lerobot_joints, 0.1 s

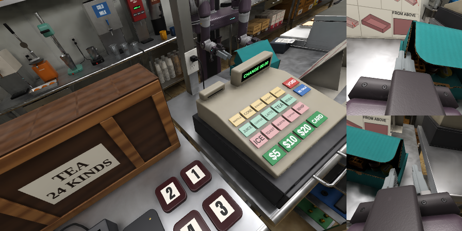R joints 5 23 91 74 -21 -82 -22, 458 -147 135, 93 27 -26, 34 -89 31, 36. L joints -27 44 76 67 32 -87 4, 481 105 108, 98 9 -17, 9 -100 -1, 2. Torso joints 812. Base. Camera 1324 -667 579, -75 5 -66, 26 94 -22
{"right_j1.pos": 5.1, "right_j2.pos": 23.1, "right_j3.pos": 90.6, "right_j4.pos": 74.1, "right_j5.pos": -20.6, "right_j6.pos": -82.4, "right_j7.pos": -21.9, "right_grip.pos": 38, "left_j1.pos": -27.2, "left_j2.pos": 44.2, "left_j3.pos": 76.3, "left_j4.pos": 67.5, "left_j5.pos": 32.1, "left_j6.pos": -87.1, "left_j7.pos": 3.6, "left_grip.pos": 2, "t1.pos": 811.9, "forward.pos": 0.0, "left.pos": 0.0, "turn_left.pos": 0.0}

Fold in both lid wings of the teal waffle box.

{"right_j1.pos": 14.3, "right_j2.pos": 14.5, "right_j3.pos": 88.5, "right_j4.pos": 81.8, "right_j5.pos": -37.5, "right_j6.pos": -73.4, "right_j7.pos": -35.0, "right_grip.pos": 41, "left_j1.pos": -27.2, "left_j2.pos": 44.2, "left_j3.pos": 76.2, "left_j4.pos": 67.5, "left_j5.pos": 32.2, "left_j6.pos": -86.8, "left_j7.pos": 3.8, "left_grip.pos": 5, "t1.pos": 811.7, "forward.pos": 0.1, "left.pos": 0.0, "turn_left.pos": 0.0}
